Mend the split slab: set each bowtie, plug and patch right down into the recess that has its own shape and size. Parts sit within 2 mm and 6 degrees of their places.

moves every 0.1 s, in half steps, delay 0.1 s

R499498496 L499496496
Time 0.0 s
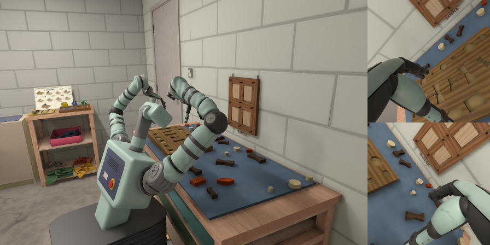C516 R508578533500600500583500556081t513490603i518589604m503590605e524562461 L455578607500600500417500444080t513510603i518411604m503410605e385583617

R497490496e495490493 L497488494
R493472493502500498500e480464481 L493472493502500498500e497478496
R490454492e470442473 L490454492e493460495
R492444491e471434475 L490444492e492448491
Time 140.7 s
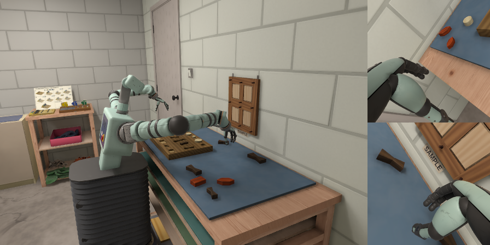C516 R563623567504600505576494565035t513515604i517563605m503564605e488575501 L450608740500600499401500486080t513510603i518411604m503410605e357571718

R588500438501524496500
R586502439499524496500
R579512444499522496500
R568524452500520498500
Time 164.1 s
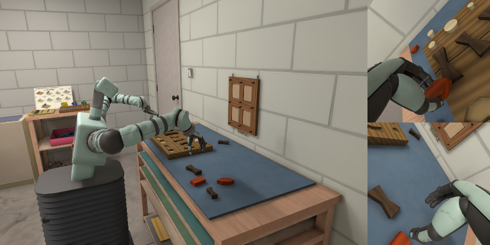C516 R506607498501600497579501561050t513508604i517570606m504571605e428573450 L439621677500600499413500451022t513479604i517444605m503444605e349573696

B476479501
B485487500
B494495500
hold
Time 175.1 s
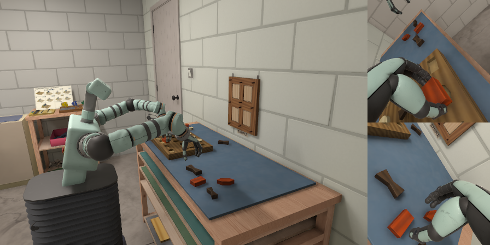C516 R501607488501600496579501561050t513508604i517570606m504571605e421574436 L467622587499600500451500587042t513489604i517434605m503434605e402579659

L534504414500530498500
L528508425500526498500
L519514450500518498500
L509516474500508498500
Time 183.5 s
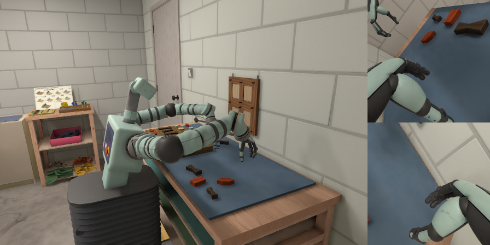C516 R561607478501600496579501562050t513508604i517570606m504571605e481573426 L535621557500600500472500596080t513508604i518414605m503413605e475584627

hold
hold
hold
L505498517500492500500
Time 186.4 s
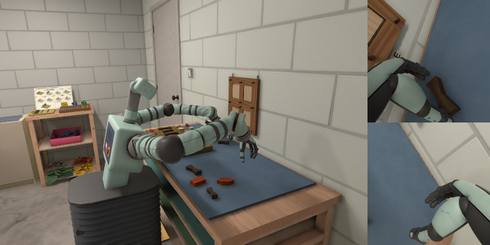C516 R561607478501600496579501562050t513508604i517570606m504571605e481573426 L560634611500600500407500537078t513506604i518416605m503414605e468587641

L496508499t500494500i500506500
L496502501t500494500i500505500m500505500
Lt500495500i500505500m500505500
Lt500494501m500501500
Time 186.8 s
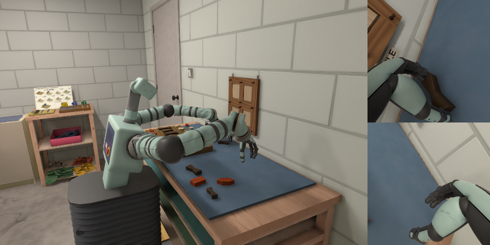C516 R561607478501600496579501562050t513508604i517570606m504571605e481573426 L560637611500600500407500537065t513500604i518422605m504421605e468588641

Lt500486501i500508501m500503500
Lt501478500i499513501m500506500
Lt501477499i499514500
L496494501i499515500m500508500
L496476499e501484494
L491454496500498498500i500515500
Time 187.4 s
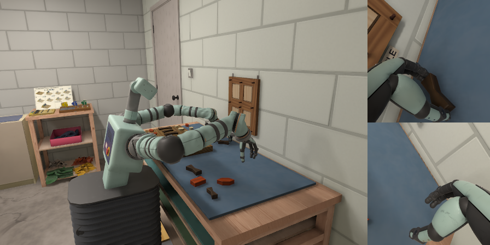C516 R561607478501600496579501562050t513508604i517570606m504571605e481573426 L560636611500600500407500537062t513498605i517423605m503422605e468588641

L470436483502488498500
L445434470500476500500
L425452460500472500500
L413476452500472502500
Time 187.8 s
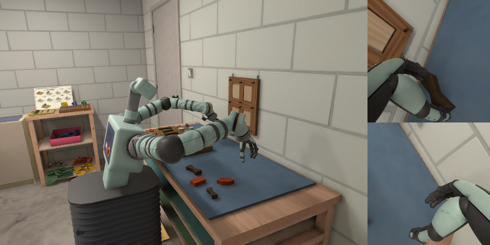C516 R561607478501600496579501562050t513508604i517570606m504571605e481573426 L552624606501600500403501525062t513498605i518423605m503422605e463576644

L408490446498470502500
L408496445498470500500
L408498446500472500500
L408498446500472502500e488446472
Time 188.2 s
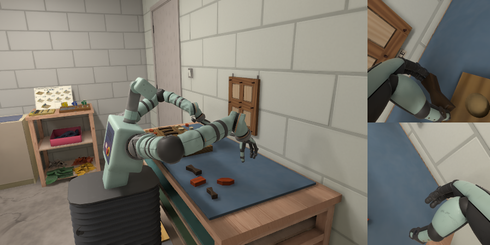C516 R561607478501600496579501562050t513508604i517570606m504571605e481573426 L532622594501600500400501503062t513498605i518423605m503422605e456562646

L408498446500470502500
L408500445500470502500
L415506449500474502500
L427510457498478502500
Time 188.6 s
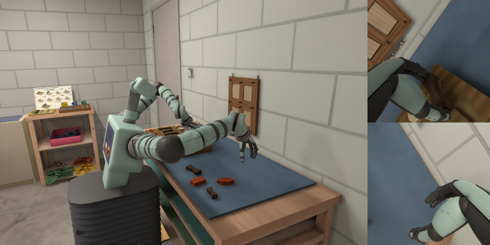C516 R561607478501600496579501562050t513508604i517570606m504571605e481573426 L512623582501600500402501480062t513498605i518423605m503422605e453550638

L448514471498484502500
L468514484500492502500
L486508492
hold
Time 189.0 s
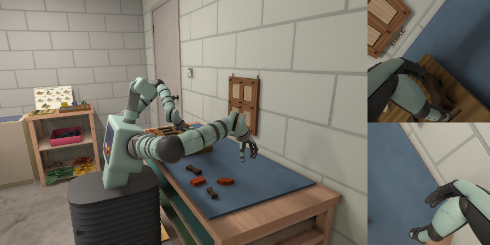C516 R561607478501600496579501562050t513508604i517570606m504571605e481573426 L503626577500600500404500471062t513498605i518423605m503422605e454545630

hold
hold
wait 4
L494500499
L489500496
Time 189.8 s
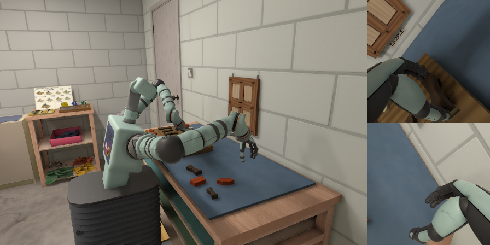C516 R561607478501600496579501562050t513508604i517570606m504571605e481573426 L503626576500600500404500471062t513498605i518423605m503422605e454545629

L491500498
L496502501
L498504500
L498504500
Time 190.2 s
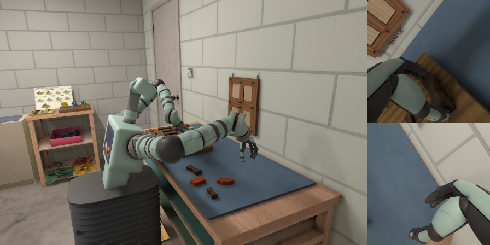C516 R561607478501600496579501562050t513508604i517570606m504571605e481573426 L502627576500600500404500471062t513498605i518423605m503422605e455545629

L496506503
L496508503
L496510501
L498512500
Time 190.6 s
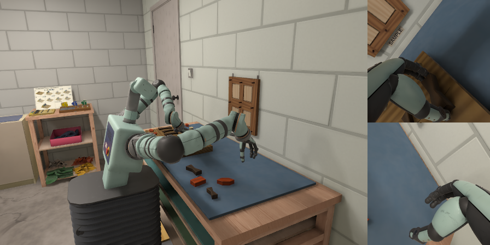C516 R561607478501600496579501562050t513508604i517570606m504571605e481573426 L502629576500600500404500471062t513498605i518423605m503422605e455546629

hold
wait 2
L496502503t501489500i500507500m500504500
L498500502500500498500t500499500i500500501m500501500
L498496502t500501500i500499500m500499500
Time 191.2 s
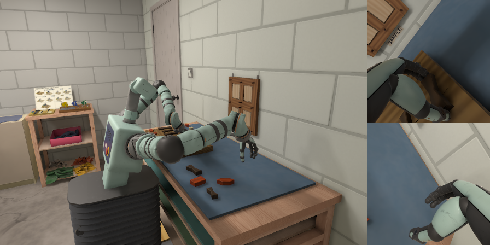C516 R561607478501600496579501562050t513508604i517570606m504571605e481573426 L502629576500600500404500471063t513498605i518423605m503422605e456546629

L498490502t500501500i500498500m500498500
L498482502t500501500i500498499m500497500
L498474500t500499500i500502500m500503500
L498478498t500499500i500508500m500509500
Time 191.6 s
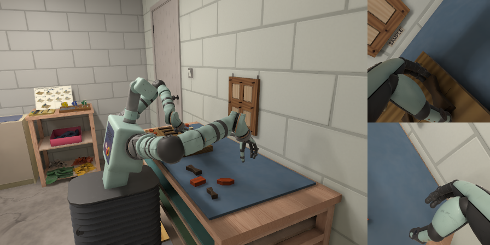C516 R561607478501600496579501562050t513508604i517570606m504571605e481573426 L502628576501600500404501471068t513501604i518421605m503420605e455545629

L498486498t500498500i500502500m500501500
L498492500t501482500i499510500m500503500
Lt500497500i500502500m500502500
Lt500496500i500505500m500505500
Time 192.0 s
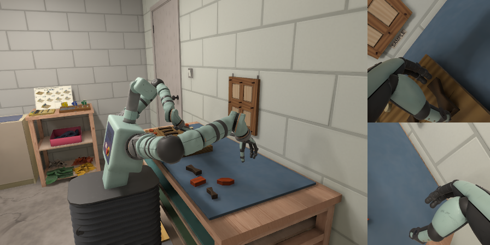C516 R561607478501600496579501562050t513508604i517570606m504571605e481573426 L502625576501600500404501471058t513496605i518427605m503425605e454544629

L496498501t500498500m500505500
L496500501t500493500i500505500m500502500
Lt501477496i500515498m500507498
L498504500t500500499i500501500m500501500
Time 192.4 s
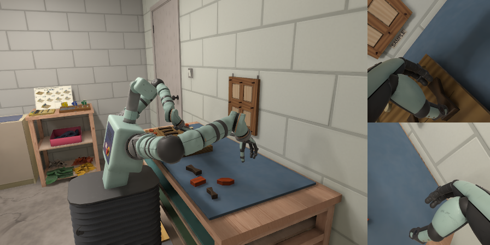C516 R561607478501600496579501562050t513508604i517570606m504571605e481573426 L502625576501600500404501471046t513490605i518432605m504430606e454544629

L498510500t500505500i500496500m500501500
L498514502
L496516503t499507501i500495500
L496520503t499507501m500498501
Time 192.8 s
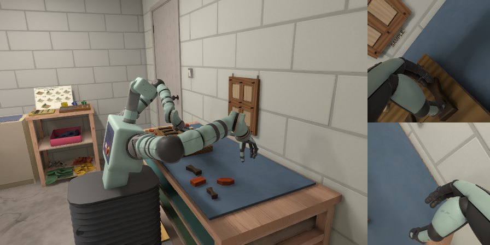C516 R561607478501600496579501562050t513508604i517570606m504571605e481573426 L503626576501600500404501471038t513485604i518434605m503433605e455545629

L499522504
L499524504500500502500t500508501
L499528504t500509501
Lm500498501
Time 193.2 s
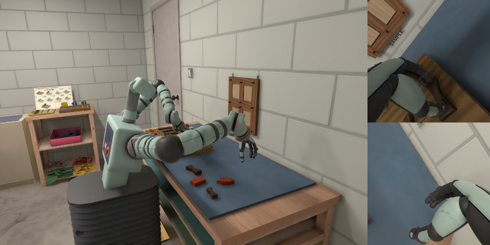C516 R561607478501600496579501562050t513508604i517570606m504571605e482573427 L503627576501600499404501471040t513485604i518432605m503433605e455546629

Lt500510501m500497501
Lt500511501i500498501
Lm500496502
L495524505t500513501i500495501m500494502
L495500515t500515500i501493500m500492501
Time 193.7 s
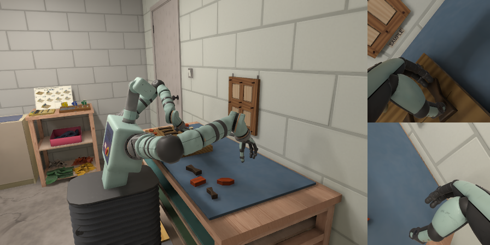C516 R561607478501600496579501562050t513508604i517570606m504571605e482573427 L503627576501600499404501471040t512487604i517434605m503434605e455546630

L496476533t500514500i500494500m500493501
L500468565t500504500i500499500
L499474590500498498500t500494500i500503500m500502500
L499486602500496498500t500492500m500504499
